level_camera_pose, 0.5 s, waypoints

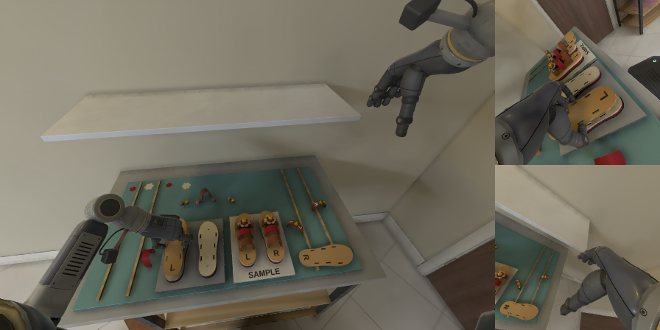R 279 189 353, 0 100 0, 5 0 100, 96, tips 15 -12 123, 21 106 124, 4 106 125, -13 107 122, -28 104 102. L -226 597 270, 0 100 1, -99 0 -15, 34, tips 16 -13 109, 15 -80 109, 6 -45 62, -10 -43 56, -22 -42 51. Base. Camera 669, 0 68 73, 100 0 0
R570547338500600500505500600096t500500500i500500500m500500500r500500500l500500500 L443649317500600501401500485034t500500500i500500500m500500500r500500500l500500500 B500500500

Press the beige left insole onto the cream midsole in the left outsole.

L443651317500600500401500487018t499488498i501511497
